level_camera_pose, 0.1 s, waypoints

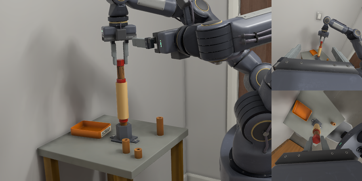R -66 273 1372, -1 100 -1, 97 1 25, 27. L 46 148 1019, -49 7 87, 87 -6 49, 110. Base. Camera 563, -1 27 96, 100 5 0
R483568593499600499597501525027 L512537505451507587587494549110 B500500500

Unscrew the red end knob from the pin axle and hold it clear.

R484568593501600501597499526035 L511537505451507587587494549110 B501500500
